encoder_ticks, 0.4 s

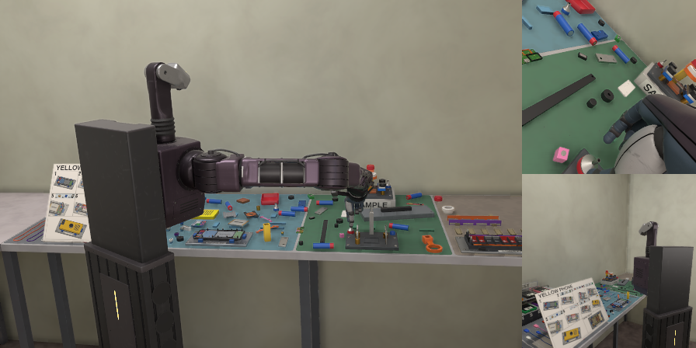R joints 90 60 -109 81 114 -38 -32, 555 -283 53, -1 3 -100, 77 64 1, 19, tips 13 18 105, 13 61 106, 6 37 62, -8 34 55, -18 33 50. Torso joints 610. Base. Camera -849 -1158 669, 72 64 -26, 65 -75 -5
3071,2734,813,2970,3350,1617,1679,19,13,18,105,13,61,106,6,37,62,-8,34,55,-18,33,50,610,0,0,2048

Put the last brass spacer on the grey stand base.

3148,2616,724,3047,3247,1682,1957,18,13,17,105,13,61,106,6,37,63,-8,34,55,-18,33,50,610,0,0,2048
